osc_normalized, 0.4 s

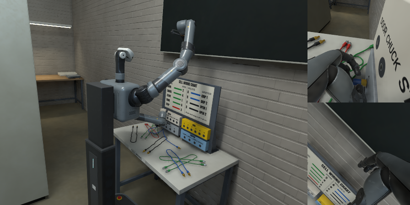R 552 -179 775, 0 0 -100, 100 0 0, 96, tips 17 -13 122, 29 106 123, 6 107 125, -18 107 121. L 653 100 50, 63 -2 -78, 19 -96 18, 9, tips 18 -29 108, 26 -65 109, 6 -44 75, -13 -40 69. Base. Camera -752 -1060 807, 71 65 -27, 69 -73 6

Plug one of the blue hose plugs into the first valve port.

[0.000, 0.000, 0.000, 0.000, 0.000, 0.000, -1.00, 0.000, 0.000, 0.000, 0.000, 0.000, 0.000, 0.000, 0.000, 0.000, 0.000, 0.000, 0.000, 0.001, 0.002, 0.011, 0.000, 0.000, 0.000, 0.83, 0.000, 0.000, 0.000, 0.000, 0.000, 0.000, 0.000, 0.000, 0.000, 0.001, -0.003, -0.007, 0.000, 0.000, 0.000]
